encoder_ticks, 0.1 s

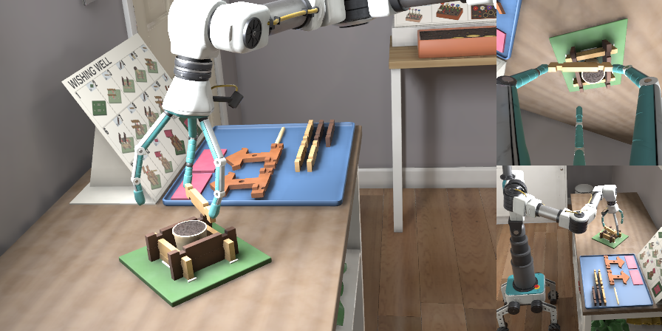R joints 83 31 -83 100 74 -82 -25, 663 -43 909, 21 14 -97, -8 99 12, 130, tips 0 -74 200, 66 40 200, -54 31 202. Torso joints 330. Base. Camera 315 948 1383, 20 -90 -38, -98 -18 -10
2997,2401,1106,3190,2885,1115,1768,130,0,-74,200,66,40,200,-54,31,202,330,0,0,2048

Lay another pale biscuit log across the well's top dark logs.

3006,2303,1105,3080,2897,1129,1664,115,0,-64,201,55,26,201,-55,32,202,330,0,0,2048
